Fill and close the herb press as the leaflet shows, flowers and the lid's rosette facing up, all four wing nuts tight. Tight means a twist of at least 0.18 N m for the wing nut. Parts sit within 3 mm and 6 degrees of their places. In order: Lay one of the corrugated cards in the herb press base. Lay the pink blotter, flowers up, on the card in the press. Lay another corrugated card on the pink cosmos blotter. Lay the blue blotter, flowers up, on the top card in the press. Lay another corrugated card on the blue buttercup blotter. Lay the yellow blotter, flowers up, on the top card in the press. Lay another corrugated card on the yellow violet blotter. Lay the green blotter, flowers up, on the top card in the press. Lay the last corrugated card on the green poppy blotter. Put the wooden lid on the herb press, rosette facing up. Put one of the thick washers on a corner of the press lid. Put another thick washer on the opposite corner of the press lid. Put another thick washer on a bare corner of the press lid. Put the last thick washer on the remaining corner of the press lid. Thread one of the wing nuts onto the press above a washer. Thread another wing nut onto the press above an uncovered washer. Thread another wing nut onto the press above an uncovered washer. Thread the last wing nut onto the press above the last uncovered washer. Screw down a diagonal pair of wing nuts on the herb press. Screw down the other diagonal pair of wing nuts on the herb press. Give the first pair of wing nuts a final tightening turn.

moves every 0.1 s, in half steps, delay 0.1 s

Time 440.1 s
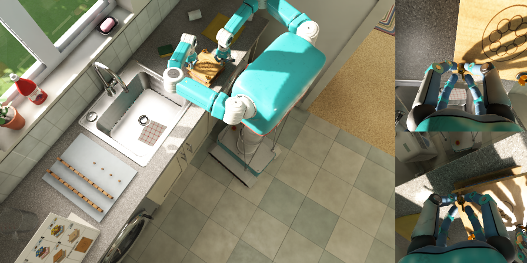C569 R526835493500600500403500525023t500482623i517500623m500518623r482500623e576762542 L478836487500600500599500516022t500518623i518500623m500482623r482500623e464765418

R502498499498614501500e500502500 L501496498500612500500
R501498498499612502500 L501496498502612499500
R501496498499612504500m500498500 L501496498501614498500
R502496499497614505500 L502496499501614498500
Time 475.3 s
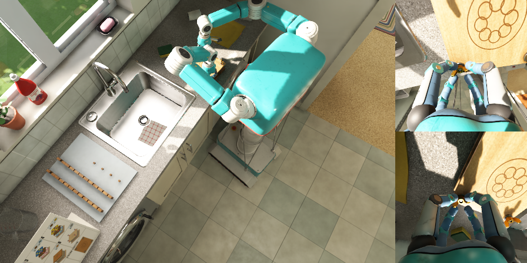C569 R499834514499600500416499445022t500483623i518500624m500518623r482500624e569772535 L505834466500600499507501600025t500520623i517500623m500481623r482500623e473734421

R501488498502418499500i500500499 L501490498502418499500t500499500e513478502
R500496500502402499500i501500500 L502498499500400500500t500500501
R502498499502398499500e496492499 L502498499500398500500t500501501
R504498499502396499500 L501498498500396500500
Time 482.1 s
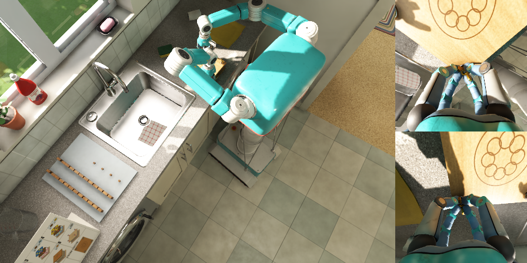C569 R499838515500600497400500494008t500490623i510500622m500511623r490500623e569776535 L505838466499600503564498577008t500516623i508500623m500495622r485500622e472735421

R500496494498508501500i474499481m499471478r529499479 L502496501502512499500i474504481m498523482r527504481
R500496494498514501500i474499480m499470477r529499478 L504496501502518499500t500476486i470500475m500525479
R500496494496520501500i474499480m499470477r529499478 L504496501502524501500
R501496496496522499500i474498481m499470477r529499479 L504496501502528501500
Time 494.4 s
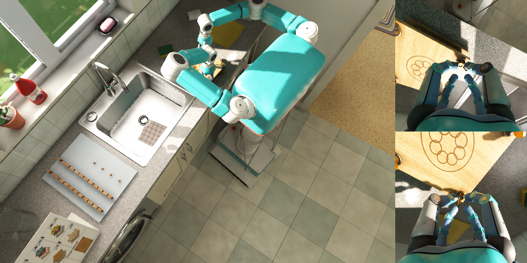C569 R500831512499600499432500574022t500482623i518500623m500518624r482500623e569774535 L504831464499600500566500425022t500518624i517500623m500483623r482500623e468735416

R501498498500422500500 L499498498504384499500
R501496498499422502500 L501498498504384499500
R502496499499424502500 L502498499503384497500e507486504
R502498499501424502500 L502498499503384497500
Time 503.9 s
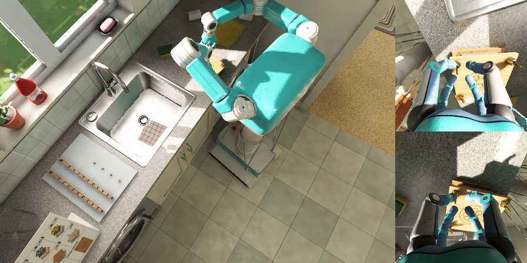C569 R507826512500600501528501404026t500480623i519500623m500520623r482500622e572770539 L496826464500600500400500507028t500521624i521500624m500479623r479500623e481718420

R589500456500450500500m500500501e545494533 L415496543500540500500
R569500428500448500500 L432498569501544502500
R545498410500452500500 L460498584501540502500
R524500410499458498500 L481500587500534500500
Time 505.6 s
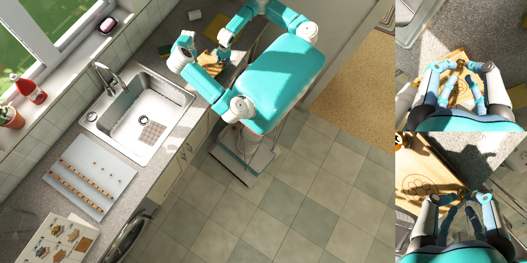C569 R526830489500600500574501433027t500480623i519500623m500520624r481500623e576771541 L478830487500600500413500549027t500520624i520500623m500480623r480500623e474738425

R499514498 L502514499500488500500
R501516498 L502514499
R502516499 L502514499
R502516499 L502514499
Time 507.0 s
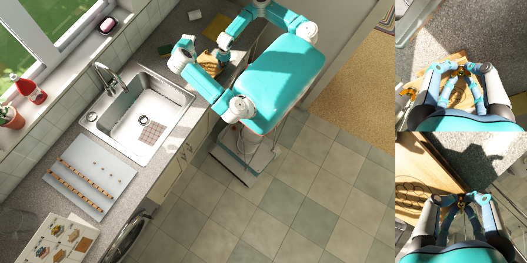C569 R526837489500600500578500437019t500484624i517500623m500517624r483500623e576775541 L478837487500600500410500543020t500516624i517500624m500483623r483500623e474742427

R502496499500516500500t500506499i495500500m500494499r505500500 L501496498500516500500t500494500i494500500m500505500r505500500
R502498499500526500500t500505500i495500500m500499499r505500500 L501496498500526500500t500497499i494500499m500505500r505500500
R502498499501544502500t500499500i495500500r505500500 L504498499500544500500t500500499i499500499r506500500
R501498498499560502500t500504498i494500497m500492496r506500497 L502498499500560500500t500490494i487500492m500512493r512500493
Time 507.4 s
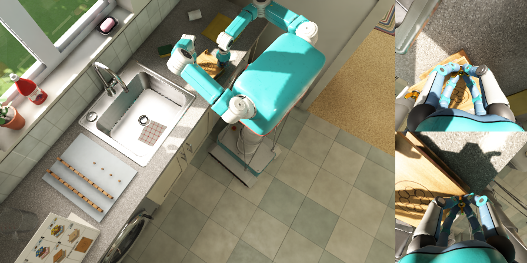C569 R526837489500600500570500428012t500489624i513500624m500514624r488500624e576776541 L478837487500600500416500554012t500512624i512500624m500487624r487500624e474743427

R501498498498566501500t500513492i482500489m500479489r517500489 L502498499500566500500t500481489i476500484m500522485r522500485
R501498498498568501500t500521486i472500479m500470480r527500479 L502496499501568502500t500475484i468500476m500529477r529500476
R501496498500568500500t500522485i470500477m500469477r529500477 L501496498501568502500r530500476
R501496498500568500500r528500478 L501496498500568500500i468500475m500528479
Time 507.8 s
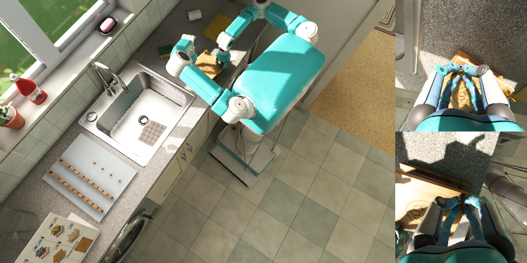C569 R526837489499600500529500404009t500490623i512500623m500513623r490500623e577778541 L478837487500600500449500586008t500511623i512500624m500489622r488500624e472745426

R499496498500568500500t500517488i474500481m500472481r525500482 L501496498500568500500
R500496500499570502500t500514491i479500486m500477486r520500486 L501496498500570500500t500478485
R500496500499570502500i478500485m500476485r522500486 L501496498500570500500
R500496500500568500500t500517489i475500482m500473482r524500483 L502496499500568500500e498506499
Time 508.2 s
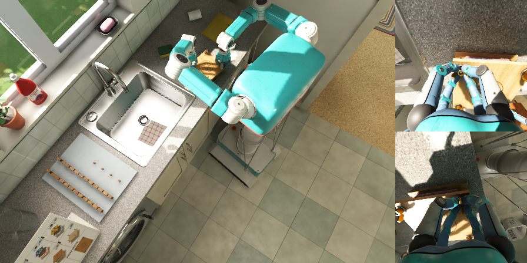C569 R526837489500600500478500402008t500491622i511500623m500513623r490500622e577781541 L478837487500600500499500600008t500511623i512500624m500489622r488500624e470748424

R500496500500568500500t500519487i473500479m500470479r527500480 L504496499500568500500
R500496500501568502500t500520486i471500478m500469478r528500478 L504496499501568502500
R500496500501570502500 L504496499501570502500
R500496500500570500500 L504496499500570500500
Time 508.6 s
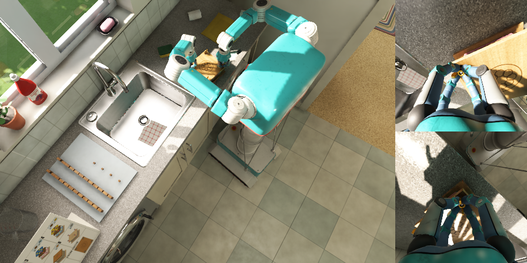C569 R526837489500600500433500426008t500491622i511500622m500512623r490500622e578784540 L478837487500600500548500588008t500510623i512500624m500489622r488500623e469749423

R500496500498570501500 L504496499500570500500
R500496500501566502500 L504496499500566500500
R500496500501552502500 L504496499500550500500i468501475r531501475
R500496500500536500500 L504496499500534500500
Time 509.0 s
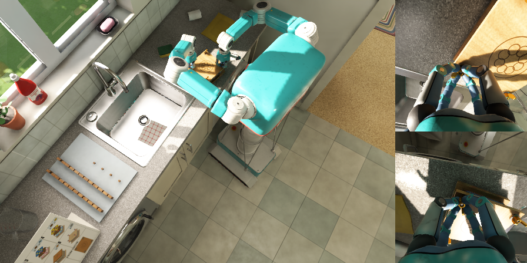C569 R526837489500600500407499462008t500491622i511500622m500512623r490500622e579787539 L478837487500600500581500558008t500510623i512500624m500489622r488500623e468752422

R500496500500528500500e500498500 L504496499500526500500
R500496500500528500500 L504496499500524500500
R500496500501528502500 L503496497500524500500
R500496500501528502500 L503496497500526500500
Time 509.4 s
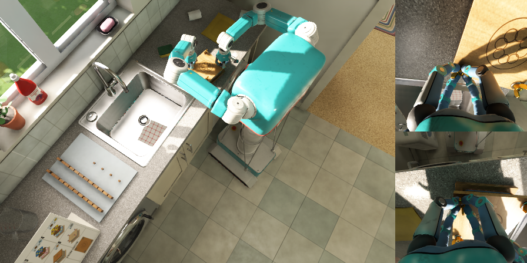C569 R526837489500600500400500492008t500491622i511500622m500512623r490500622e579788539 L478838487500600500594500533008t500510623i512500624m500489622r488500623e468753422

R500496500500526500500 L504496499501526502500
R500496500500528500500 L504496499501524502500
R500496500500528500500 L504496499500524500500
R500496500500528500500 L504496499500524500500
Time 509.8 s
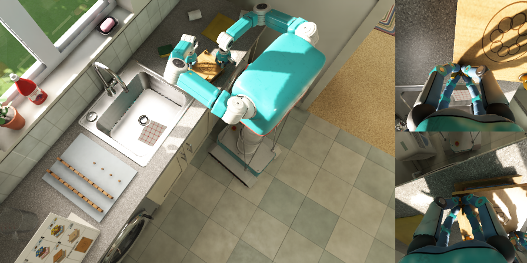C569 R526837489500600500401500513008t500491622i511500622m500512623r490500622e579789539 L478838487500600500599500515008t500510623i512500624m500489622r488500623e467753422

R500496500500528500500 L502496499500524500500
R499496498501526502500 L502494499500524500500t500479486i468501475m501528479r531501474
R499496498501526502500 L504494499500526500500
R500496500500528500500 L503494497500526500500
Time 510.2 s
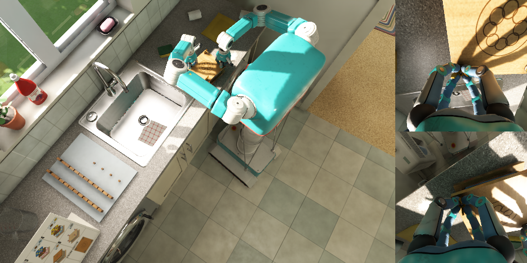C569 R526838489499600500406499533008t500491622i511500622m500512623r490500622e579791538 L478838487500600500600500496008t500510623i512500623m500489622r489500623e467754422

R502496499500528500500 L503494497500524500500
R502496499500528500500 L504494499500524500500
R502496499500528500500 L504494499500526500500
R500496500500528500500 L503494497500526500500e503492503
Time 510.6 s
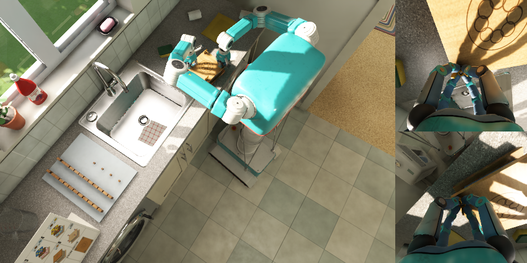C569 R526837489500600500414500551008t500491622i511500622m500512623r490500622e579793538 L478838487500600500598500478008t500510623i512500623m500489622r489500623e467755421

R502496499501528502500e499490504 L503494497500524500500
R502496499501528502500e496474509 L504494499501524502500
R500496500500528500500 L502494499501526502500i468501475m501528479r531501474
R500496500500528500500 L501494498500524500500i468501475m501528479r529501476
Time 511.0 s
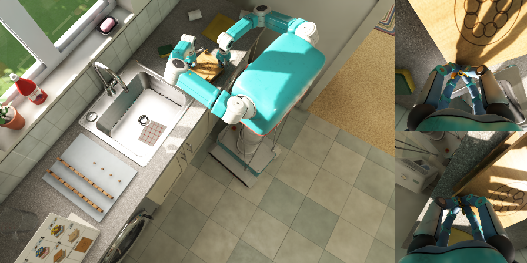C569 R526837489499600500426499567008t500491622i510500622m500512623r490500622e579791538 L478838488500600500592500460008t500510623i511500623m500489622r490500622e467754422

R502496499500496500500 L501496498500494500500i468501475m501528479r529501476
L503498495i468501475m501528479r529501476
Li468501475m501528479r529501476
Li468501475m502528479r529501476
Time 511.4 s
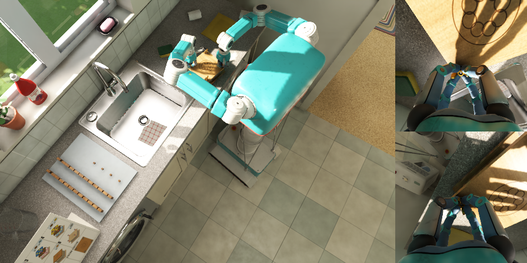C569 R526837489499600500427500568008t500490623i510500622m500512623r490500622e579790538 L478838488500600501591501458008t500510623i511500623m500489622r490500622e467754422

Li468501475m502528479r529501476
L501496496498502501500t501480487i468501475m502528479r529501477
Ri472501478m500471479 L501496496498512501500i468501475m502528479r529501477
L503496495499520502500i468501475m502528479r529501477
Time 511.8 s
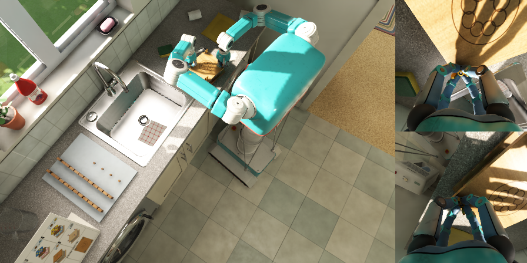C569 R526837489499600500427500568008t500490623i510500622m500512623r490500622e579790538 L478838488500600501590500456008t500510623i511500623m500489622r490500622e467754422

L503496495499524502500t501479487i468501475m502528480r529501477
L503496495498526501500i468501476m502528480r529501477
L503496495498528501500i468501475m502528480r529501477
L503496495498526501500t501479486i468501474m502528480r529501477
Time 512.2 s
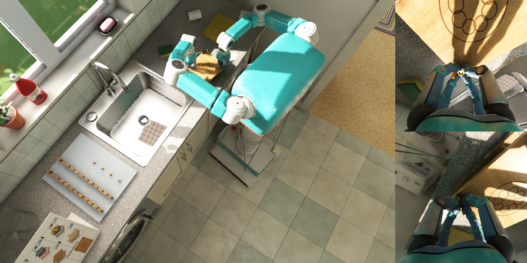C569 R526837489499600500427500568008t500490623i510500622m500512623r490500622e579790538 L478838488500600501580501441008t500510623i512500624m500489622r490500622e467755422

L503496495498520501500t501479486i467501474m502528479r529501477
L503496495499514502500t501479486i467501474m502528479r529501477
R501496498500500500500 L501496498500498500500t501479486i467501474m502528479r529501477
Lt501479486i467501474m502528479r528501477
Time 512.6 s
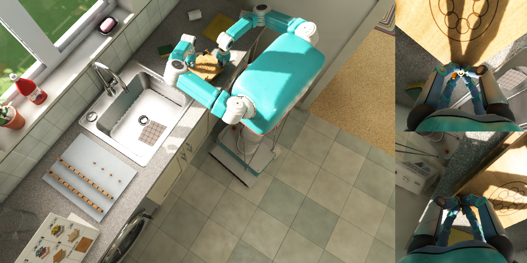C569 R526837489499600500427500568008t500490623i510500622m500511623r490500622e579790538 L478838488500600502574501433008t500510623i512500624m500489623r490500622e467755421

R502496499 Lt501479486i467501473m502528479r529501477
Lt501479486i467501473m503528479r529501477
Lt501479486i467501473m503528479r529501477
L501496496499504502500t501479486i467501473m503528479r528501477
L501496496499514502500t501479486i467501473m503528479r528501477
L501496496499524502500t501479486i467501473m503528479r528501477
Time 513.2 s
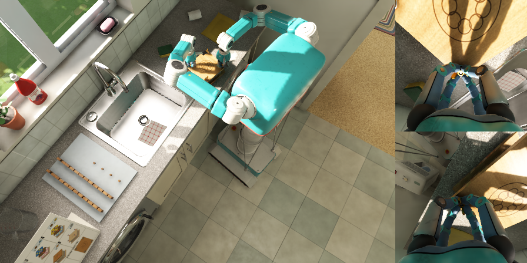C569 R526837489500600500426500568008t500490623i510500622m500512623r490500622e579790538 L478838488501600502576500435008t500510623i512500624m500489623r490500622e467755421

L503496495499528502500t501479486i467501473m503528479r528501477
R502496499500500500500 L501496498500496500500t501479486i467501473m503528479r528501478
Lt500477484i468500475m500530478r528500479
hold
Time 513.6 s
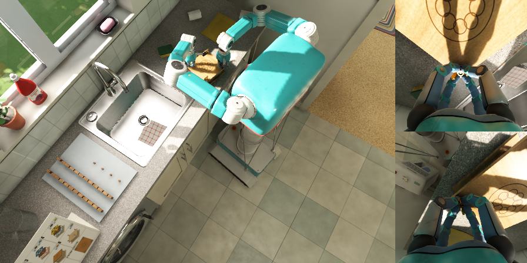C569 R526837488500600499426500567008t500490623i511500622m500511623r490500622e579790538 L478838489501600502572501430008t500510623i512500624m500488623r490500622e467756421

hold
hold
R502498499500510500500 L501496496499510502500
R502498499500518500500 L501496496499516502500
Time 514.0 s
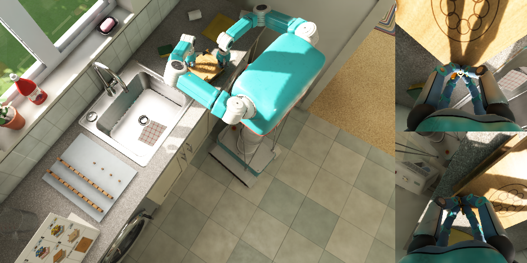C569 R526837488500600499426500567008t500490623i511500622m500511623r490500622e579790538 L478838489501600503573501432008t500509623i512500624m500488623r490500622e467756421

R502496501500522500500 L501496496499518502500
R502496501502522499500 L500496494498518501500
R503498503502516499500
hold
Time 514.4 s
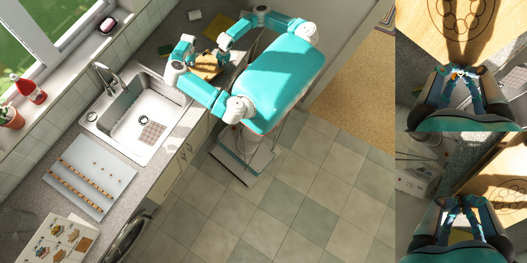C569 R526837488499600499434500576008t500490623i510500622m500512623r490500622e579791538 L478838490501600503567501426009t500510623i512500624m500488623r490500622e467756421

Rt500522485m500472480
hold
R501496498500500500500 L501496498500500500500
hold
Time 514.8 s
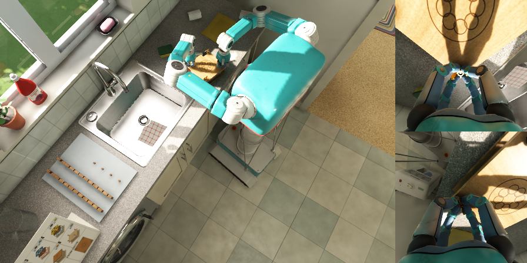C569 R526837488499600499435500576008t500490623i510500622m500512623r490500622e579792538 L478838490502600503568501426009t500510623i512500624m500488623r490500622e467756421

hold
hold
R501496498500500500500 L501496498500500500500
hold
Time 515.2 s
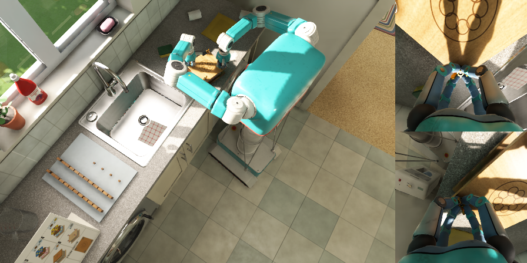C569 R526837487499600499433501575008t500490623i510500622m500511623r490500622e578792537 L478838490502600504569501427008t500509623i512500624m500488623r490500622e467756421

hold
hold
R501498498500500500500 L501496498500500500500
hold
hold
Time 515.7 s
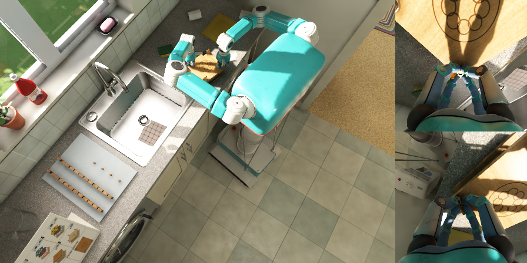C569 R526837487500600499432501573008t500490623i510500622m500511623r490500622e578791537 L478838490502600504570501428008t500509623i511500624m500488623r490500622e467757421

hold
hold
R502496506502498499500t500513493i483499490m500483491r517499490 L502496491495496504500t500487493i481500489m500518490r517500490
R503496512502482501500t500501499i498500499m500498499r502500499 L502496487495478504500t500499499i498500499m500502499r502500499
R503496512502468501500t500499500i501500500m500501500r499500500 L501496487496466501500t500502500i501500500m500499500r499500500
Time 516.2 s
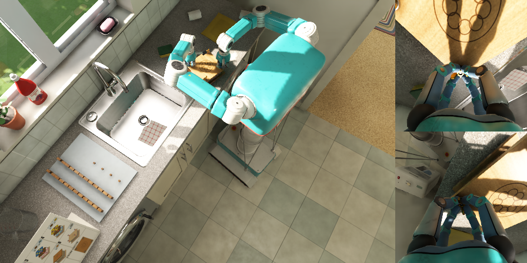C569 R526837487500600499429500571008t500490623i511500623m500512623r490500623e578791537 L478837490501600503573501432009t500509623i512500624m500487623r489500623e467756422

R502492506502466499500t500498500i502500500m500503500r498500500 L500492492498464501500t500503500i503500500m500498500r498500500
R501478502502478499500t500497499i503500499m500503499r497500499 L501476496500476500500t500503500i504500500m500497500r497500500
R504460501500492500500t500493499i506500499m500507499r493500499 L501456496t500507500i507500499m500494499r493500500
R513438502t500484499i515500499m500515500r485500500e498454515 L501432481t500517499i515500499m500485499r485500500
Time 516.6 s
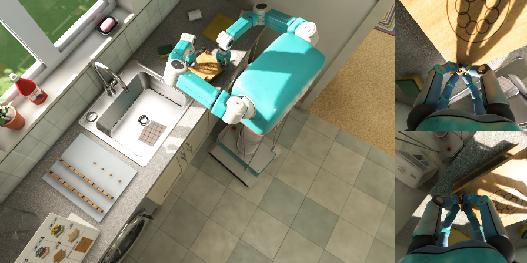C569 R526835489499600500417499556015t500486623i514500623m500515623r487500622e578789539 L478834489501600502586500448016t500513623i515500624m500484623r487500623e467754421

R525422507t500483501i517500501m500516501r483500501e505434526 L504418462t500519499i517500499m500484500r483500500
R551422517e527438536 L504420432t500513500i513500500
R572430527e551432548 L503434408i507500500m500494500
R578438532t500498500m500503500r496500500e561436547 L503442401
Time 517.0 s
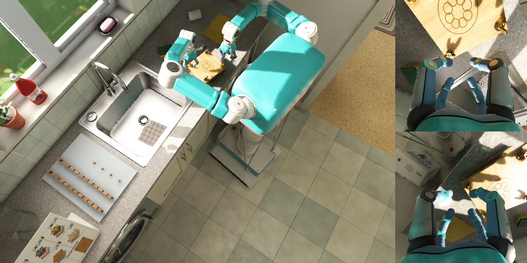C569 R534819492499600500417500556047t500469623i530500623m500530623r471500623e581777544 L478819478501600502586501448049t500531623i530500623m500470623r471500623e463744412

R573446529e560458537 L503446410
R554460522 L501458431
R537472514 L501472452
R519486507 L501486475498500501500
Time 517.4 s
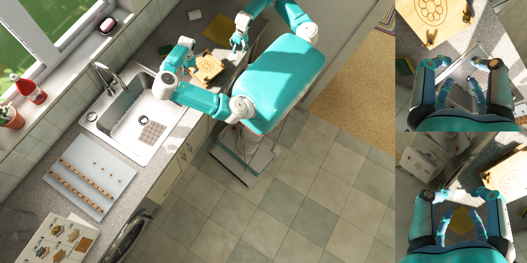C569 R547809498499600499417500556050t500468623i531500623m500531623r468500623e593767552 L478809461501600503586501448050t500532623i532500623m500469623r469500623e459735393

R505494503
hold
hold
hold
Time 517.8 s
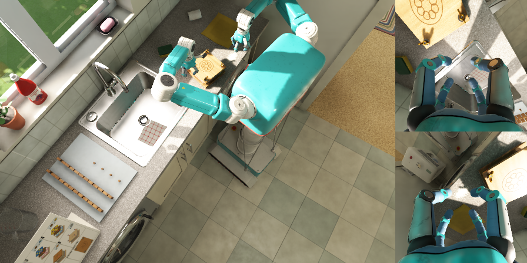C569 R549808498500600499417500556050t500468623i531500623m500531623r468500623e595766553 L478808459501600502586500448050t500532623i532500623m500469623r469500623e459734390

hold
hold
hold
hold
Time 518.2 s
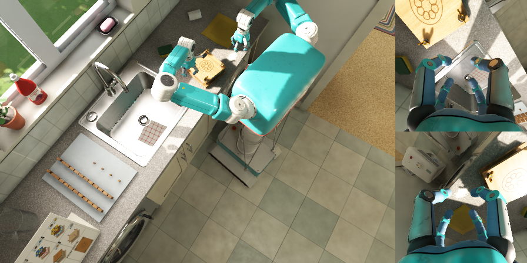C569 R549808498500600499417500556050t500468623i531500623m500531623r468500623e595766553 L478808459501600502586500448050t500532623i532500623m500469623r469500623e459734390

hold
hold
hold
hold
